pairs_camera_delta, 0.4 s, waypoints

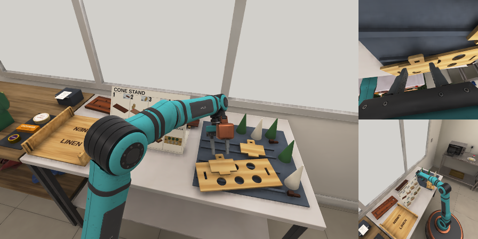R 188 148 859, 5 99 -9, 100 -4 7, 53. Camera 700, 1 -79 -61

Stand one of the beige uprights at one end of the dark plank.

position x=+0 y=+18 z=+15
